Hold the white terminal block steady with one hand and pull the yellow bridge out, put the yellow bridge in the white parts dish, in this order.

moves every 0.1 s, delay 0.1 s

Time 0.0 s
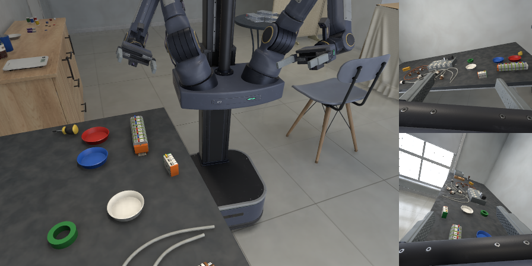C535 R447583471525507404414456474110e460519569 L571573446419512443449533580110e615501523

hold
R501501496502500500500 L496502499
R504503491505501501500 L491506496501500500500
R507505482510501502500 L482512492503500500500
R510508474515502502500 L474518488504501500500
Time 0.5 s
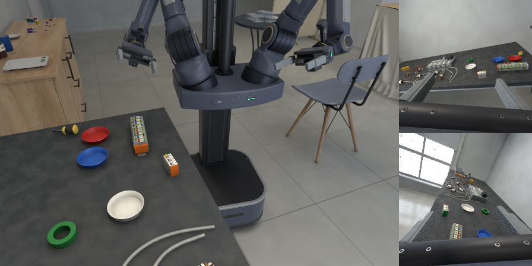C535 R448584467524514404414457472110e460515565 L567575444419513443449531580110e615502519

R512510468518502502500 L467523485505501500500
R514511466518502502460 L464525484505500500478
R514511467518502502460 L464525485505500499500
R514512468519503503460 L462526485505500499500
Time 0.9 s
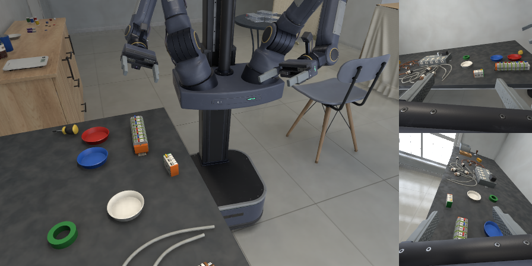C535 R454589453521540411415463463081e462505551 L552586437418517445450525583110e614507503

R513511469519503503460 L463525484505500500500
R513510469519503503460 L463525484505500500500
R512508470518503502460 L465524485504501499500
R511507473515502502463 L469521487504501499500
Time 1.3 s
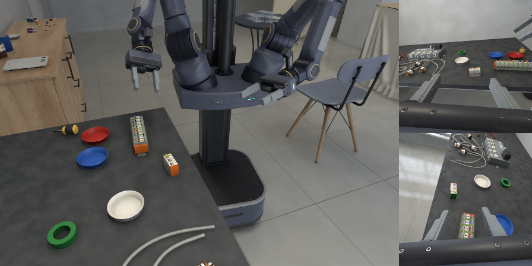C535 R460594440516564425415471457043e462500537 L536596430418521447451520585088e608514487

R510506476514502502500 L471519488504500500500
R510506478513502502500 L474517489504500500500
R510506479512502502500e503494465 L476517490503500500500
R511506481512501501500e497498468 L476516491503500500500
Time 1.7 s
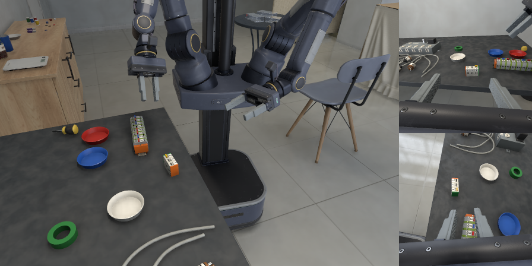C535 R465598429511580441415477453020e464496521 L524605424417524449451514586088e601521477

R510506482512501501500e491501470 L476516491503500500500
R509507482512501501500 L477515491503500499500
R509506482512501501500 L478514491503500499500
R508506483511502501500 L478514492503500500500
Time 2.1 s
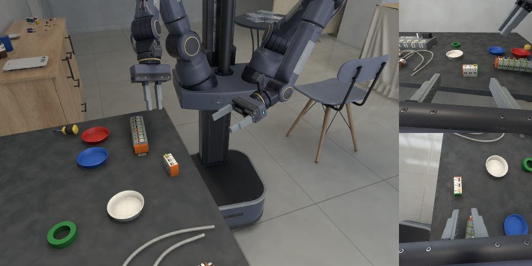C535 R468600422509588454414484451020e457498508 L515611420417527451452511587088e594527470

R507505484510502502500 L480513493503500500500
R507505485509502502500 L482512493503500500500
R507505486509502502500e487512470 L482512492502500500500
R507508485510501502500e500509464 L479514491502500500500
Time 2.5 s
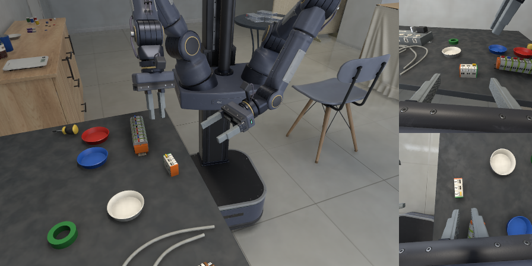C535 R471603415506594467413489452020e447504496 L506617416417529452452507587088e588532465

R509510483512501502500e506509459 L476516490503501500500
R510513482514502502500e508513455 L474518489504501500500
R509518484515502502500e509517453 L473519489504500500500
R508521487515502502500e511519454 L474518489504500500500
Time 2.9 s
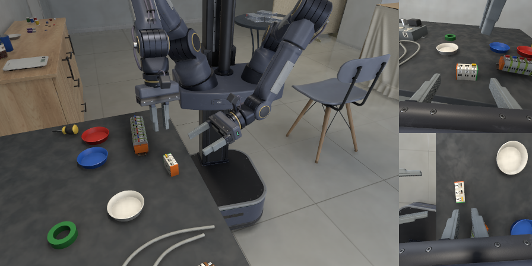C535 R474609407502599487412496452020e450509478 L495625411417531454453503588088e580541460

R505519493512501502500e511516464 L479514491
R503515499508501502500e508511477 L486509494502500500500
R501507502504500501500e504505490 L494503498
R500501502501500500500
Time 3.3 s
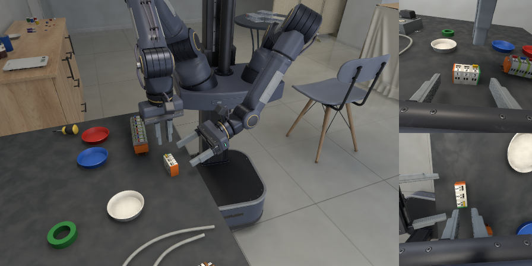C535 R475616405500600500412500453020e454514467 L488630407417532456453499588088e575546458

hold
R501499501
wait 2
L501499502
R501498502 L501498502
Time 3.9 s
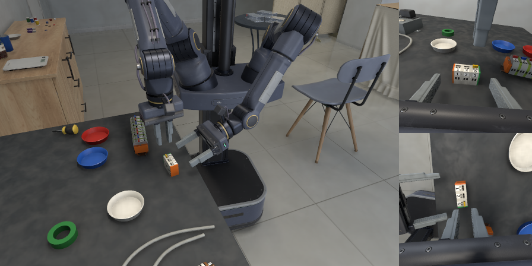C535 R475616405500600500412500453020e454514467 L488630408417533456453500588088e575546458

L501498502
hold
hold
hold
R501505501 L494504498
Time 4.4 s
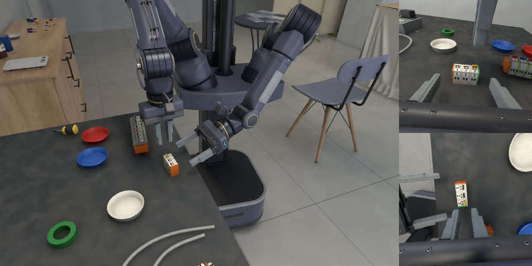C535 R476616406500600500412500453020e454514468 L488629408417533455453500588088e575546458

R501511501e504503493 L486509494
R501518501e507504489 L480513491
R502522502e509505487 L478513490
R502519502e508505489 L481511492
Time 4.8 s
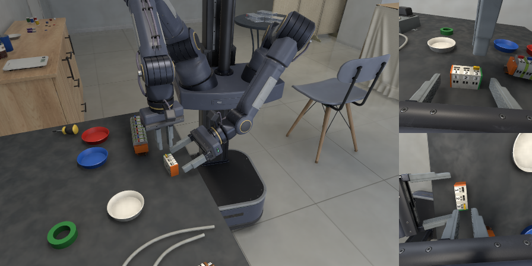C535 R476624406500600500412500453020e456515464 L480635403417533456453500588088e569553456

R501512502e506504492 L487506495
R501505501e504502496 L494502498
hold
L501499501
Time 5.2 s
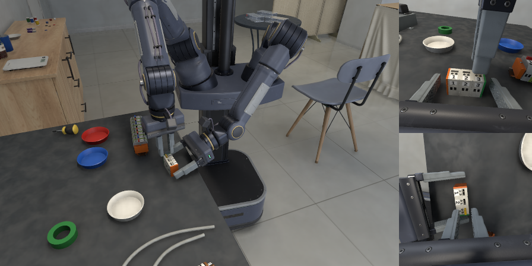C535 R476627406500600500412500453020e458516462 L477637402417533456453500588088e567556456

L501499501499500500460
L501499501499500500460
L501499501500500500460
hold
L500499501500500500460
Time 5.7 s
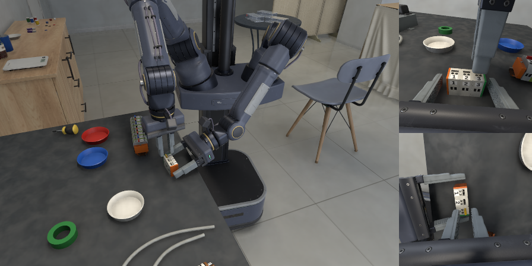C535 R476627406500600500412500453020e458516462 L477636402417532455453500588067e567556456

L500499501500500500460
L501499502500500500490
L501499501500500500490
L501499501500500500490
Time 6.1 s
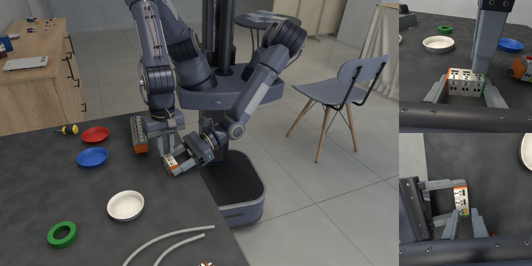C535 R476627406500600500412500453020e458516462 L477636402417533455453500588060e567556456

hold
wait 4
R500503501
R500507501
R501508501e506503494
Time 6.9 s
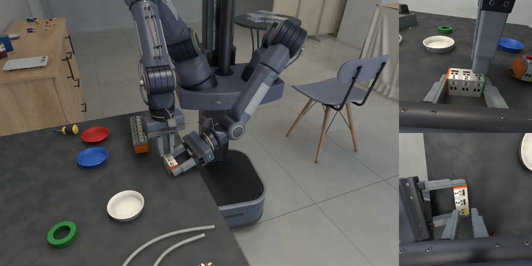C535 R476628406500600500412500453020e458517461 L477636402417533456453500588060e567556456

R501506501e508501495
R501503501
hold
hold
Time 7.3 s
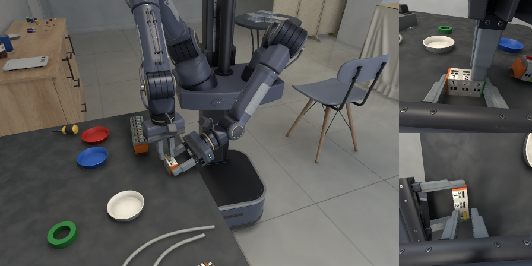C535 R476630406500600500412500453020e460517460 L477636402417533456453500588060e567556456

R501499501500500500480
hold
hold
hold
hold
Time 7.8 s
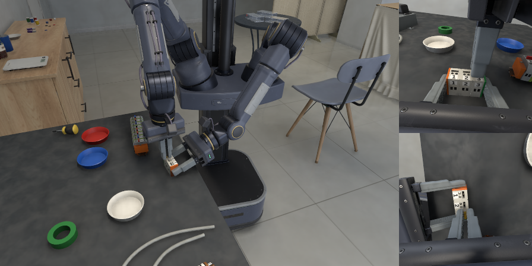C535 R476630406500600500412500453003e460517460 L477636402417533455453500588060e567556456

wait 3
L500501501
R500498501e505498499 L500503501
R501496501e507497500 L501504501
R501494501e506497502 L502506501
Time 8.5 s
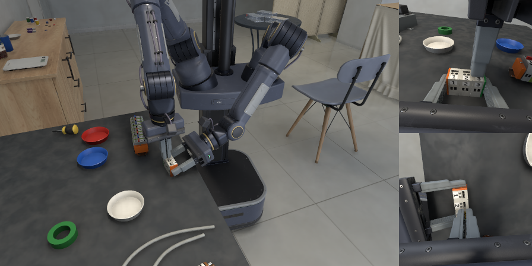C535 R476630406500600500412500453003e462516460 L477636402416532456453500588060e567557456

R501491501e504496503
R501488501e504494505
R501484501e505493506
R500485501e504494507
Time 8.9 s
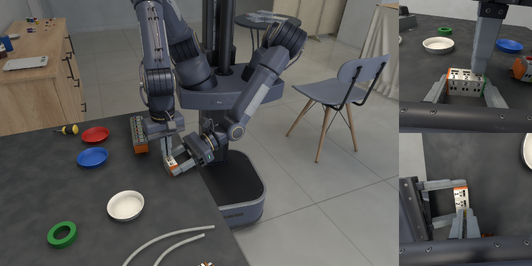C535 R476626406500600500412500453004e463514462 L477636402416531456453500588060e567557456

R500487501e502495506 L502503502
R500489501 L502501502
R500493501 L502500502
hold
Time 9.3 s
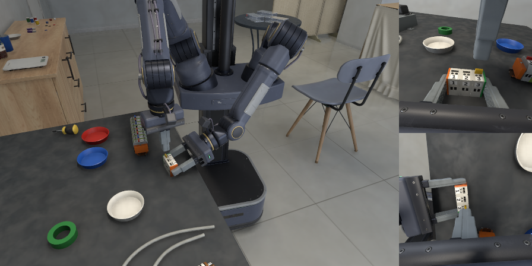C535 R476622406500600500412500453000e464512464 L477636402416532455453500588060e567556456

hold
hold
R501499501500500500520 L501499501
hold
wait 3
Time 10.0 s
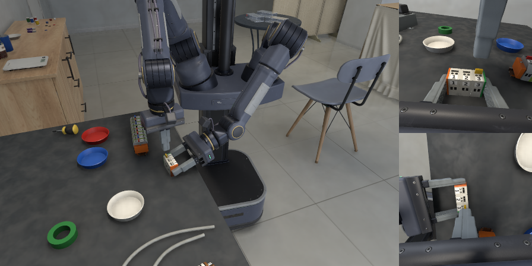C535 R476622406500600500412500453005e464512464 L477636402417533456453500588060e567556456

hold
hold
hold
R500502502 L500500501
R500508502 L500501501
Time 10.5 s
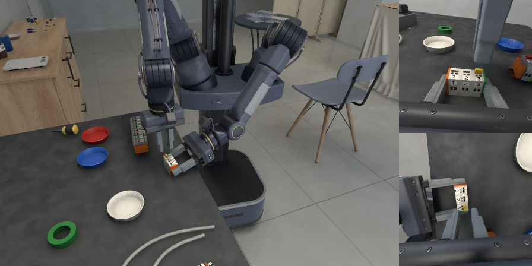C535 R476623406500600500412500453020e464512464 L477636402417533455453500588060e567556456

R500513502 L500502501
R500515502 L501504501
R500513501e506505492
R501510501e508504493
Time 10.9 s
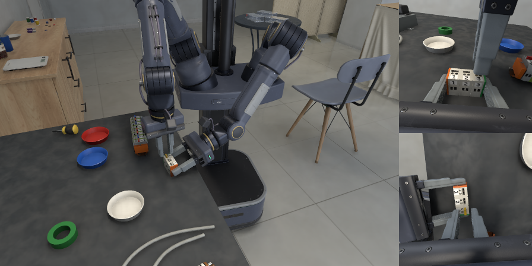C535 R476629406500600500412500453020e465515461 L477636402416532455453500588060e567557456

R501506501e506502495
R501503501e503501498
Re501501499
hold
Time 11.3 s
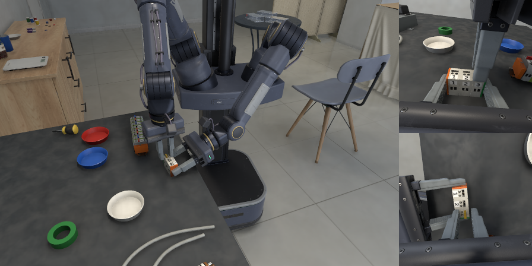C535 R476631406500600500412500453020e467515460 L477636402416532455453500588060e567557456

R501499501500500500480
hold
hold
hold
hold
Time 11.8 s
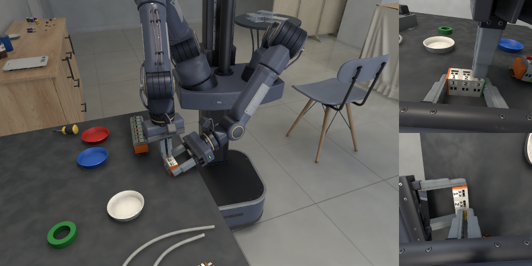C535 R476630406500600500412500453003e467515460 L477636402416532455453500588060e567557456

hold
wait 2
L501507502
R500499501 L501510503
R500498500 L501511503
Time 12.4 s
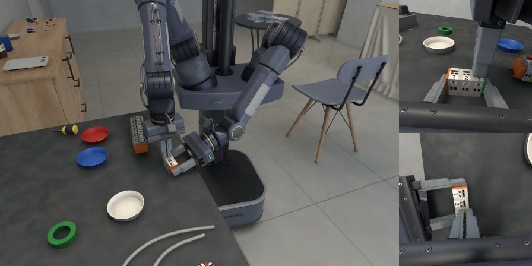C535 R476630406500600500412500453003e467515460 L477636402416531455453500588060e567557456

R500496500
R500495500
R500493500
R500491500
R500490501
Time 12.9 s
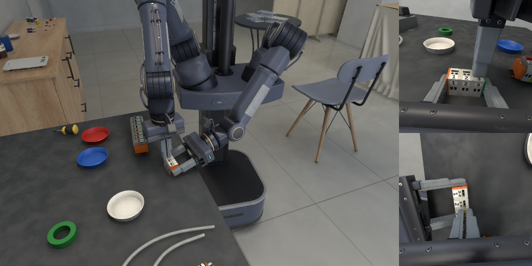C535 R476630406500600501412500453003e467515460 L477636402416530455453500588060e567557456

R501489501
R501491501
R500492500
R500491501
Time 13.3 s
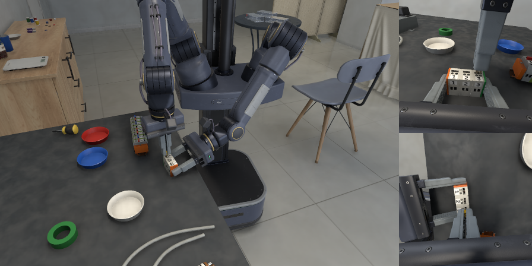C535 R476626406500600500412500453003e466513462 L477636402416530455453500588060e567557456

R500490501 L501506503
R501491501 L501501502
R501494501 L501500502
hold
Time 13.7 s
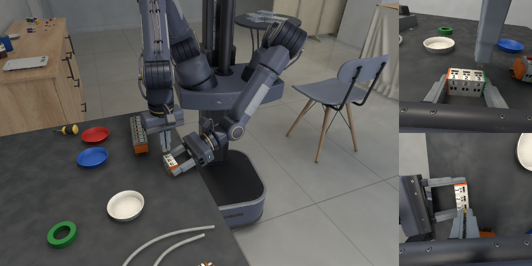C535 R476623406500600500412500453003e466512464 L477636402417532455453500588060e567556456

hold
R500499501
L501500502500500500528
hold
hold
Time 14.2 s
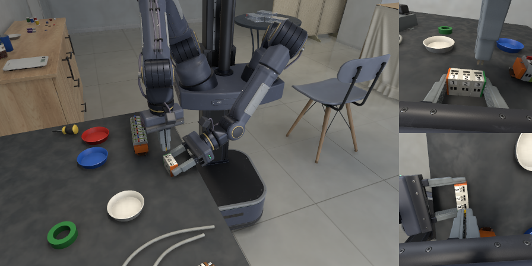C535 R476622406500600500412500453003e466512464 L477636402417532455453500588060e567556456

hold
hold
hold
R500499500499500500500 L501498501
R497499495497502500500 L506496504
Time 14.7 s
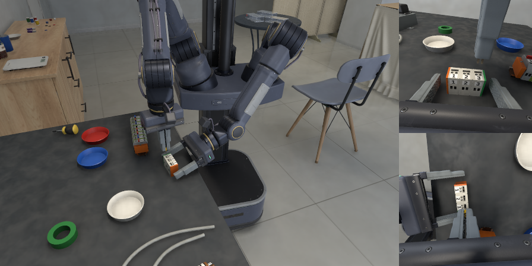C535 R476623406500600500412500453003e466512464 L477637402417532455453500588088e567556456

R493498487495505499500 L514494508
R488497477491507498500 L524490513
R483497470488509498500 L530486516
R480496465487511497500 L533480519
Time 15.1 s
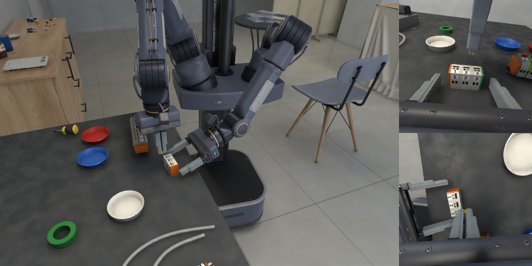C535 R472622398502600491408498460003e464513463 L484634406417533455453500588088e573550457

R479496463486512497500e498507492 L532475521
R477496462485512497500e502507490 L528468522
R478497463485511498500e502508489 L522464521
R478500463485512498500e501511487 L518463519
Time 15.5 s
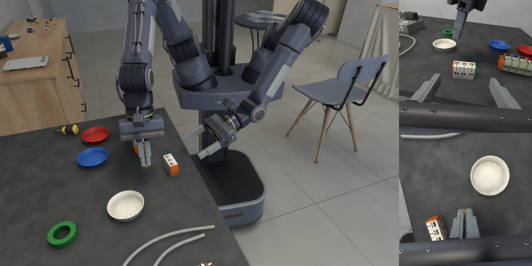C535 R462621382503596471403496477003e464516460 L497622415417532455453500588088e583535463

R480505465486512497500e499515485 L514467516
R484516472486511497500e498517484 L510476512
R490525481486511497500e497518483 L507484509
R495527491488510498500e495516486 L504491505
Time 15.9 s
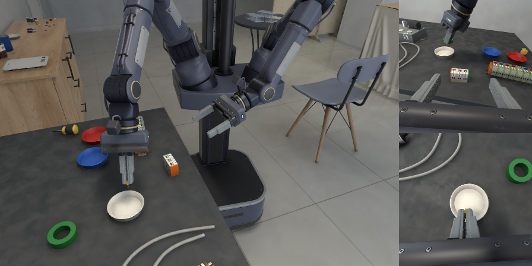C535 R455626368501588452400498494003e463522453 L502611420417533455453500588088e588526470

R498522498491507499500e492513491
R500516501495504499500
R501511501 L500499501
R501505501499500500500
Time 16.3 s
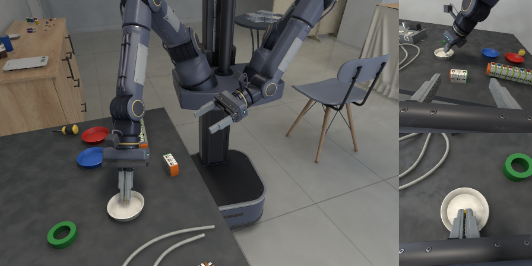C535 R453634366498582443400500504003e460527451 L503609421417533455453500588088e589525471

R502501501
hold
hold
R500499501500500500537
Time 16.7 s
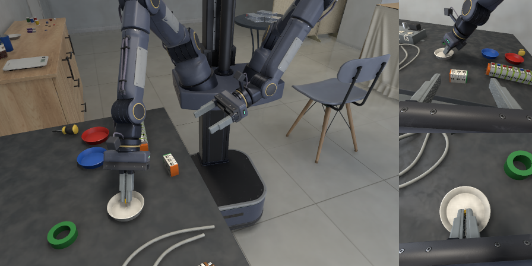C535 R454636366498582442400500503003e460527450 L502609421417532455453500588088e589525471

hold
hold
hold
hold
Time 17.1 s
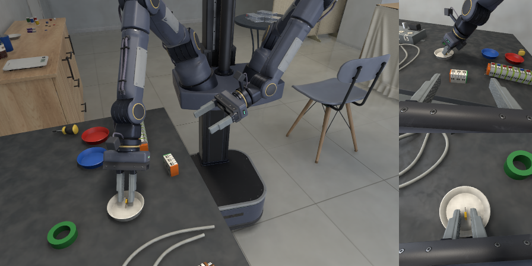C535 R454636366498582442400500503031e460527450 L502609421417532455453500588088e589525471

hold
R501497502
R501490505
R501480509
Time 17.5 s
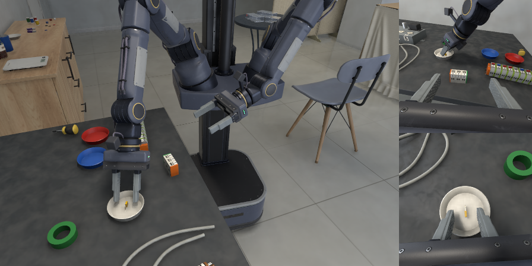C535 R454634367498582442400500503040e460526451 L502609421417532455453500588088e589525471

R501467516
R503458523
R502458530
R502463532
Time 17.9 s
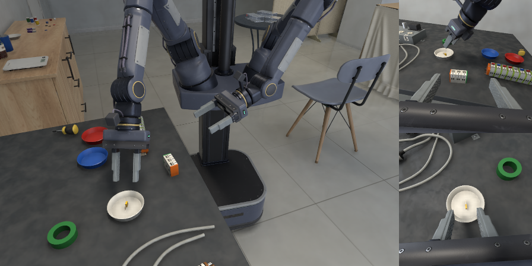C535 R454619376498582442400500503040e463513463 L502609421417532456453500588088e589525471

R502473526
R502482518
R501491510
hold
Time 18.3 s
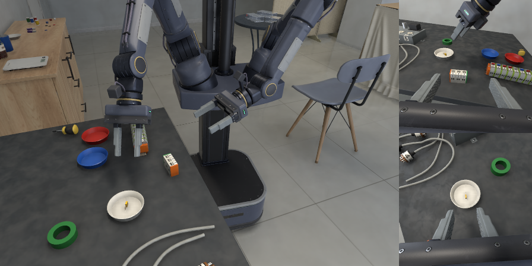C535 R454611384498582442400500503040e464507473 L502609421417532455453500588088e589525471

hold
hold
hold
hold
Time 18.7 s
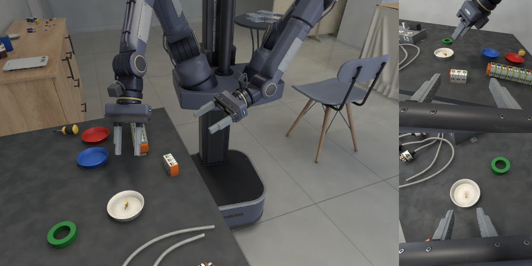C535 R454611384498582442400500503040e464507473 L502609421417532455453500588088e589525471

hold
hold
hold
hold
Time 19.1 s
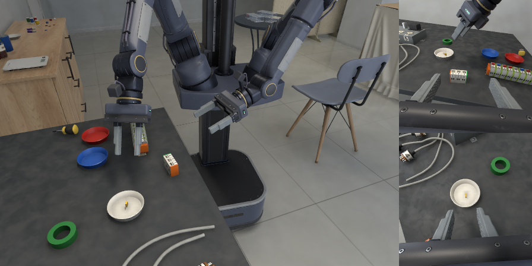C535 R454611384498582442400500503040e464507473 L502609421417532455453500588088e589525471

done
